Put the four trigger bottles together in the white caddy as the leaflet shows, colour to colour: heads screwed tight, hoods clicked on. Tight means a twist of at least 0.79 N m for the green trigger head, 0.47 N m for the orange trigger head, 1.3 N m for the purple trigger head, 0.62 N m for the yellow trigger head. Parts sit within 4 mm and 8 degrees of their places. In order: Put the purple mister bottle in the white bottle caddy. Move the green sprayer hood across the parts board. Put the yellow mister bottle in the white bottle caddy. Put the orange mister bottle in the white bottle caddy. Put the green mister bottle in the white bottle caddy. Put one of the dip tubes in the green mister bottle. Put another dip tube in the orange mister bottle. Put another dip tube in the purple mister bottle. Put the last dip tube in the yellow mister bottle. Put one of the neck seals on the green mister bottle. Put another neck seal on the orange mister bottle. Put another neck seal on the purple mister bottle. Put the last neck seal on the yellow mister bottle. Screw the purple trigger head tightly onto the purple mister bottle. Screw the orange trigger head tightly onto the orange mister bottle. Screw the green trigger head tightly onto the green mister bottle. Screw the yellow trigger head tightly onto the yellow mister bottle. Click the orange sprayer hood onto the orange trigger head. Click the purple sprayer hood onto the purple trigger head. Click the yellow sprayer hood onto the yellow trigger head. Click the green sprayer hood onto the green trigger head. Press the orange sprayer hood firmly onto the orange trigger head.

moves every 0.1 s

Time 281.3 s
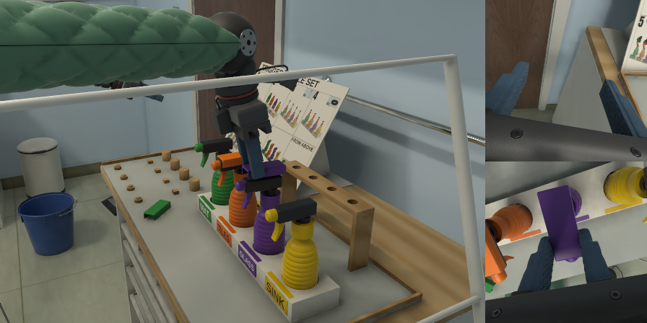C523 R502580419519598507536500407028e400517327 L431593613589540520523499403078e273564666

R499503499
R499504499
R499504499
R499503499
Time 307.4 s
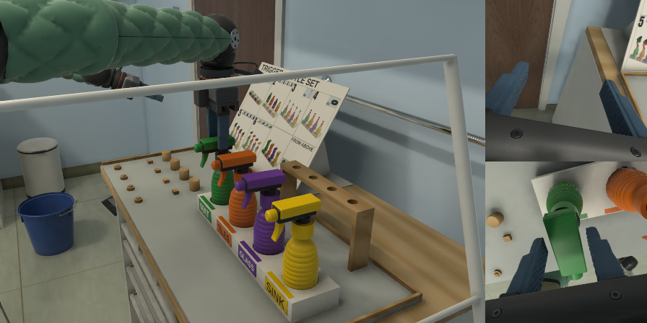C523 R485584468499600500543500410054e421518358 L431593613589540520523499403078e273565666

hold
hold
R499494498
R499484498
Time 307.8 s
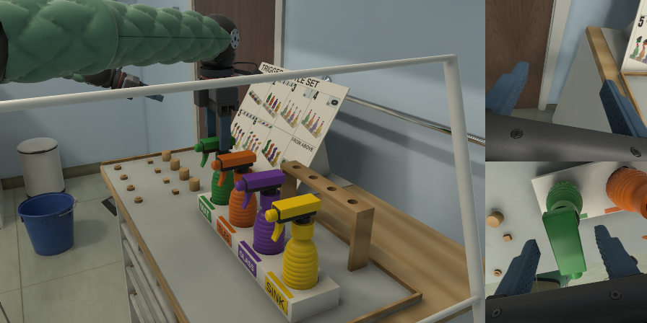C523 R485584468499600500543500410060e421517358 L431593613589540520523499403078e273565666

R497472498
R493461496
R486455492
R478456487
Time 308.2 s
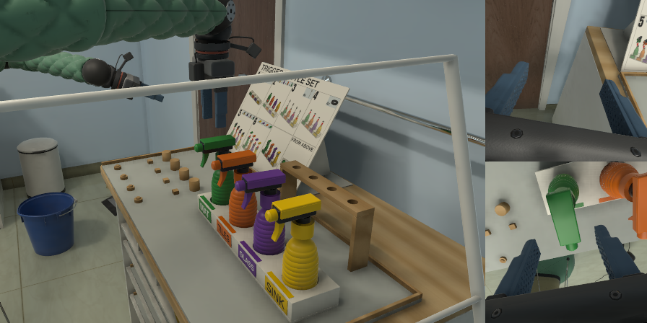C523 R482570466499600500543500410060e418512357 L431593613589540520523499403078e273565666

R470461483e485483487
R464466481
R461470479
R460475478
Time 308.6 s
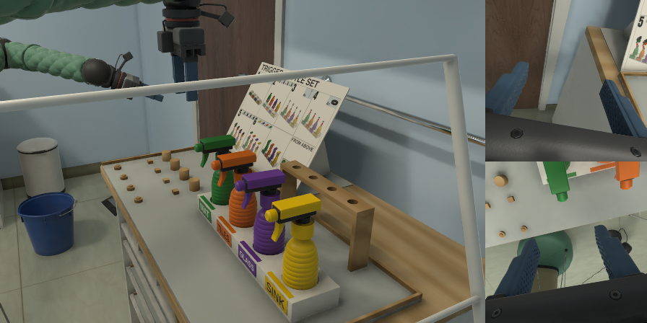C523 R468555459500600500543500410060e409505347 L431593613589540520523499403078e273565666

R463483480
R473495485
R483503491e496500494
R492504496
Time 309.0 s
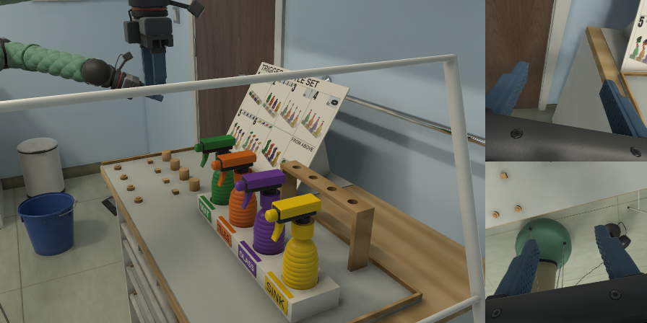C523 R456552453500600500543500410060e403505339 L431593613589540520523500403078e274565666

hold
hold
hold
R507495496500500500490
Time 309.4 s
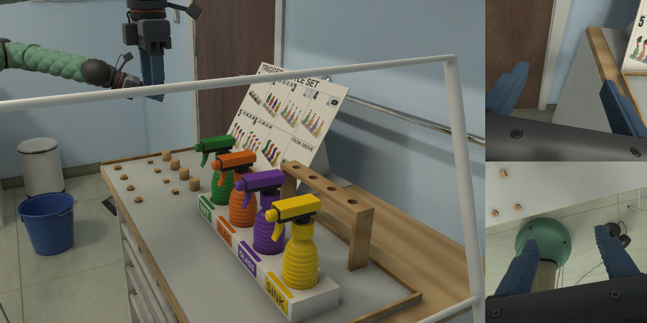C523 R456553453499600500543500410060e403504339 L431594613589540520523499403078e274565666

R517494495
R529502494
R538513492
R544520491
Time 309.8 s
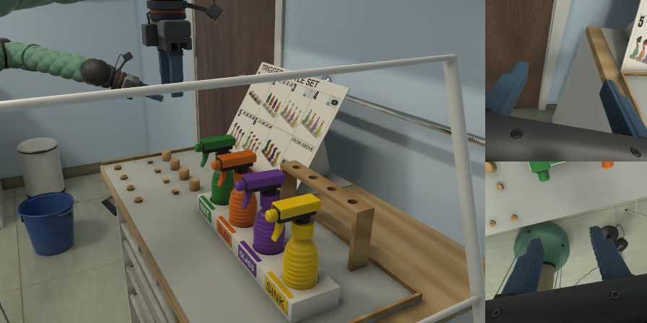C523 R467554451499600500543500410050e406507341 L431593613589540520523499403078e274565666

R544522491e516513514
R542522491500501499500
R540521491
R540524491
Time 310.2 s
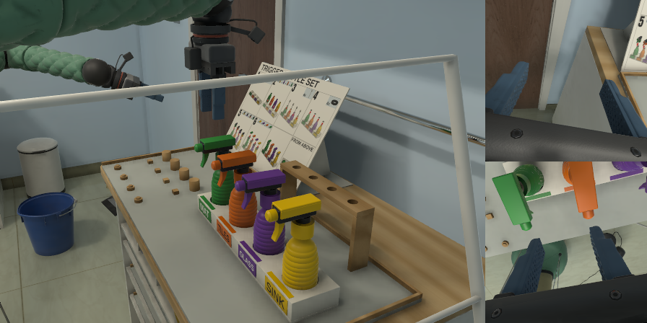C523 R485564448499600500542500409050e412512345 L431593613589540520523500403078e273565666

R538526491
R525525494
R511521497e509510508
R502512498
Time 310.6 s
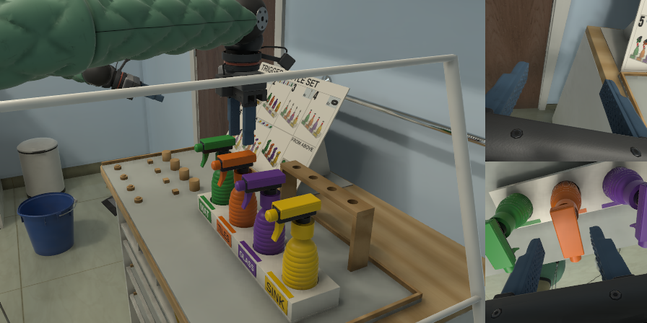C523 R497575445499600499542500409050e416518348 L432594613589540520523500403078e273565666

hold
hold
hold
R501508500
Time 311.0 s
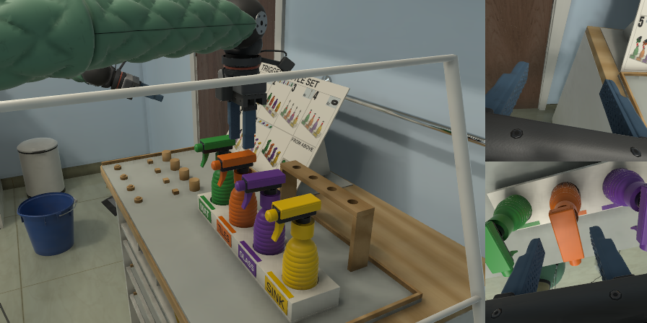C523 R497575445500600499542500409050e416518347 L431593613589540520523499403078e273564666

R502517500
R501520499
R500517499
R499510499
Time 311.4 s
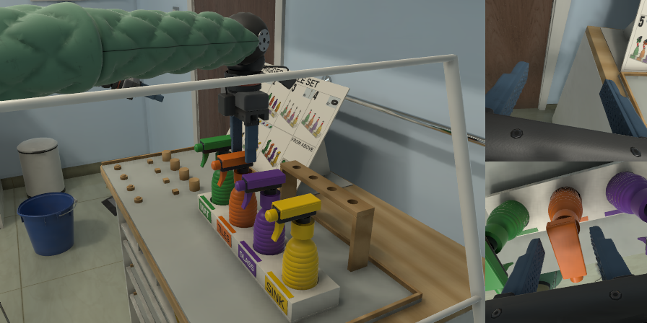C523 R498583445499600499542500409050e417522347 L431594613589540520523500403078e273565666

hold
hold
hold
R499498499501500499460
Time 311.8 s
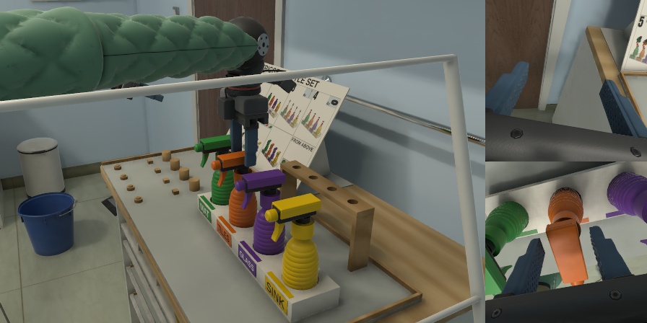C523 R498584445500600499542500409050e418522347 L431593613589540520523499403078e273564666

R499499499501500499460
R499499498500500500460
R499498498500500500462
R499497499
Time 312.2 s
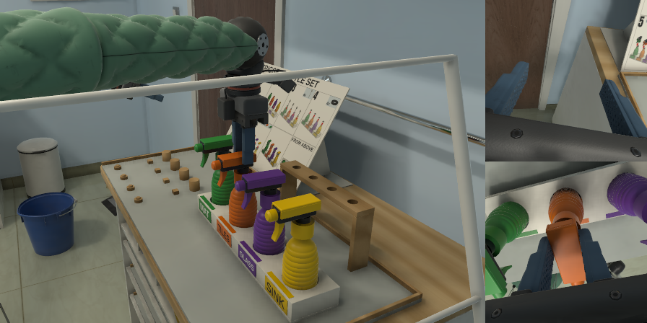C523 R498584445500600500542500409029e417522347 L431593613589540520523499403078e273564666

R499496499
R501497499
R502498499
hold
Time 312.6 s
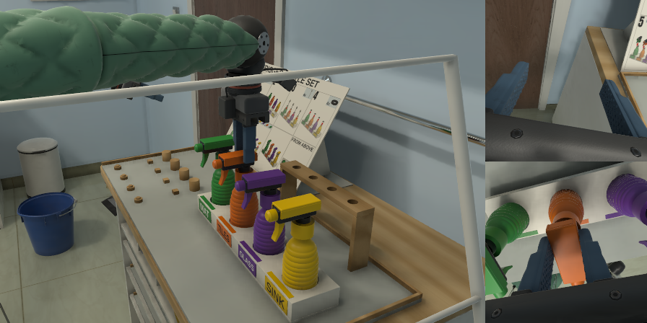C523 R499584445500600500542500409028e418522347 L431593613589540520523499403078e273564666

hold
R499500499
R499501499
hold
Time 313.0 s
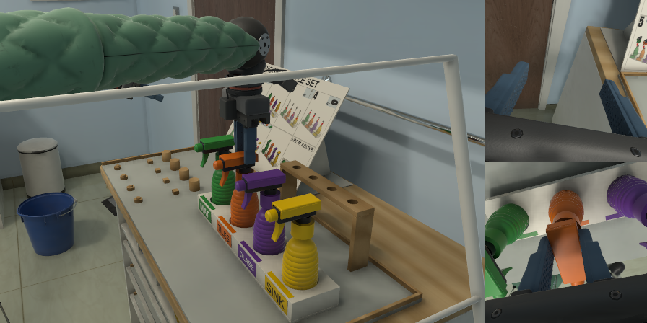C523 R499584446500600500542500409028e418523347 L431593613589540520523499403078e273564666

hold
hold
R499499499500500500532
hold
hold
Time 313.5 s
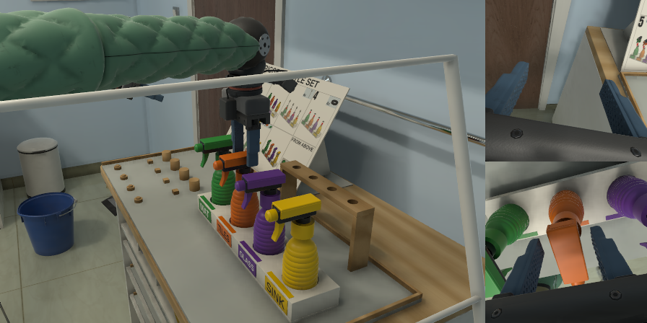C523 R499584446500600500542500409060e418523347 L431593613589540520523499403078e273564666

hold
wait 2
R498493498
R498482498
R496469497e498487506
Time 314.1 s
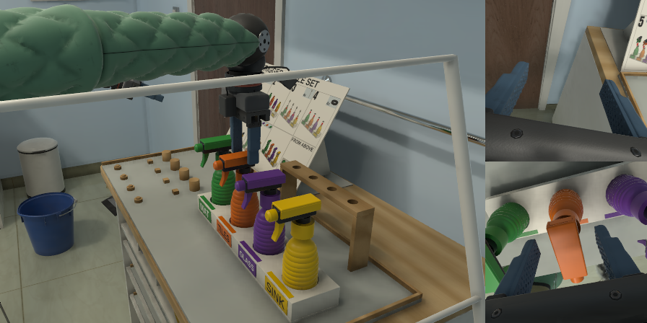C523 R498581445500600500542500409060e417522347 L431593613589540520523500403078e273564666

R492459495
R484455492
R476456487
R468462482
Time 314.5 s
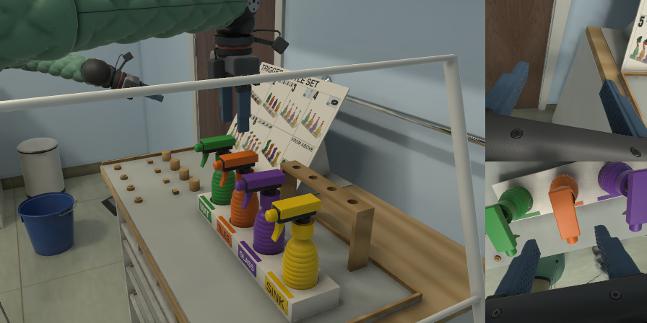C523 R492564443501600500542500409060e412514344 L431593613589540520523499403078e273565666

R464468479e481489479
R461473478e480491478
R459476478e479494476
R464485480
